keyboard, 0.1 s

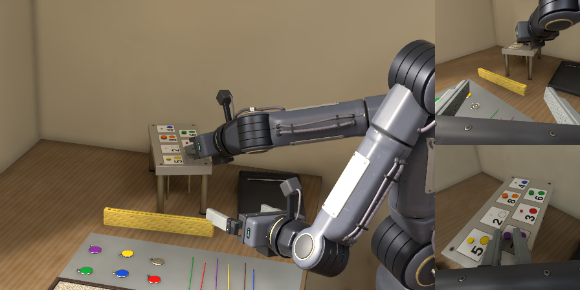R -15 622 1455, -53 48 70, 80 0 60, 15. L 76 620 1163, -53 17 83, 85 15 51, 110. Camera 760, 2 39 92, 100 -6 0

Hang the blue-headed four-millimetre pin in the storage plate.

R> s1
